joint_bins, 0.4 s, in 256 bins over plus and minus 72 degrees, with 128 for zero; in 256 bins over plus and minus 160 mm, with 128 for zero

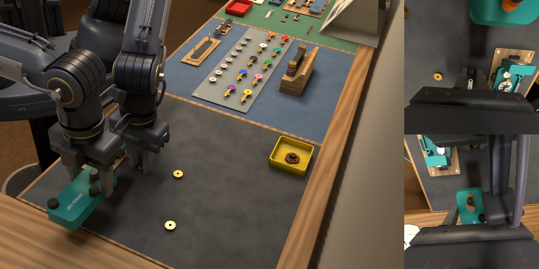R joints -9 66 42 55 -54 85 -85, 582 22 73, 0 0 -100, 74 67 0, 57. L joints -6 42 6 91 -30 55 -18, 507 134 14, 0 0 -100, -75 -66 0, 23. Torso joints 475. Base. Camera 1118 -32 643, -68 34 -65, 39 92 7

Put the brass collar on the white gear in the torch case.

128 128 128 128 128 128 128 122 128 128 128 128 128 128 128 15 128 128 128 128
